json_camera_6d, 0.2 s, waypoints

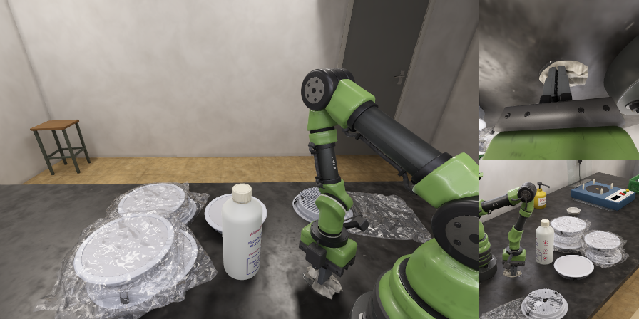R 178 245 476, 3 92 38, 62 29 -73, 2. Camera 439, 0 -90 -43
{"arm": {"position": [0.178, 0.245, 0.476], "rotation": [0.788, -0.254, 0.561, 0.615, 0.286, -0.735], "gripper": 0.002}}

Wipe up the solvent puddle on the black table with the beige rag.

{"arm": {"position": [0.173, 0.241, 0.488], "rotation": [0.788, -0.257, 0.559, 0.616, 0.303, -0.727], "gripper": 0.000}}
